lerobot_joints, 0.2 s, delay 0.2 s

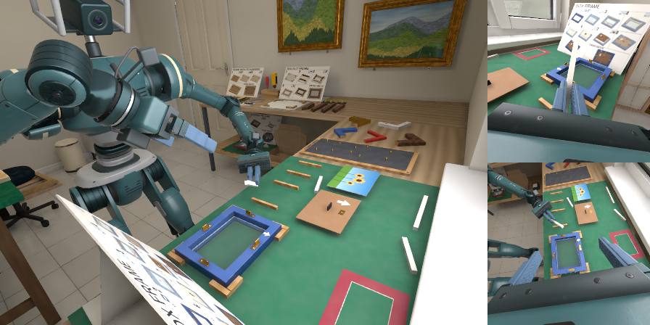R joints 82 38 -60 78 -66 80 -53, 548 -105 342, 3 74 -67, 100 2 8, 110. L joints 13 60 -43 103 -29 21 -110, 467 180 99, 56 -80 -21, -83 -55 -12, 10. Torso joints 383. Base. Camera 917 -372 496, -60 68 -42, 77 63 -9
{"right_j1.pos": 81.5, "right_j2.pos": 38.2, "right_j3.pos": -60.1, "right_j4.pos": 78.2, "right_j5.pos": -66.1, "right_j6.pos": 80.0, "right_j7.pos": -53.1, "right_grip.pos": 100, "left_j1.pos": 13.3, "left_j2.pos": 59.7, "left_j3.pos": -42.6, "left_j4.pos": 103.1, "left_j5.pos": -28.5, "left_j6.pos": 21.3, "left_j7.pos": -110.2, "left_grip.pos": 9, "t1.pos": 383.4, "forward.pos": 0.0, "left.pos": 0.0, "turn_left.pos": 0.0}

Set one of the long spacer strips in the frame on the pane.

{"right_j1.pos": 81.6, "right_j2.pos": 38.2, "right_j3.pos": -60.1, "right_j4.pos": 78.1, "right_j5.pos": -66.0, "right_j6.pos": 80.1, "right_j7.pos": -53.2, "right_grip.pos": 100, "left_j1.pos": 47.4, "left_j2.pos": 45.0, "left_j3.pos": -66.5, "left_j4.pos": 84.6, "left_j5.pos": -52.1, "left_j6.pos": 40.0, "left_j7.pos": -83.5, "left_grip.pos": 0, "t1.pos": 382.8, "forward.pos": 0.0, "left.pos": 0.0, "turn_left.pos": 0.0}
